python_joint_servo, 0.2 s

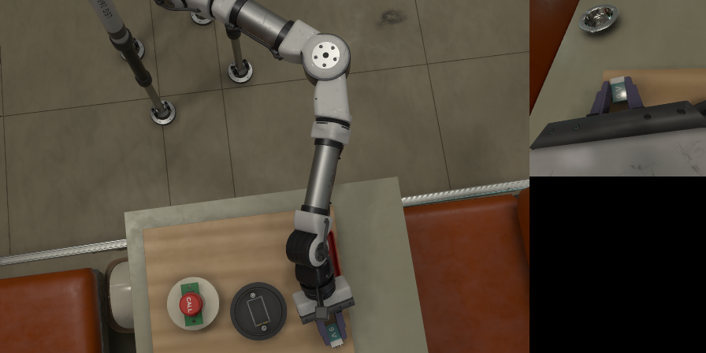R joints -34 95 98 76 125 41 -54, 1029 -68 893, 81 -14 -58, -16 -99 1, 25. Torso joints 556. Camera 861 -134 2121, -15 8 -98, 49 87 0
arm.servo_j([-0.595, 1.653, 1.714, 1.329, 2.178, 0.710, -0.943])
arm.gripper.move(0.025)
torso.move(0.556)

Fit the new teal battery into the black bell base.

arm.servo_j([-0.601, 1.681, 1.694, 1.349, 2.151, 0.736, -0.935])
arm.gripper.move(0.013)
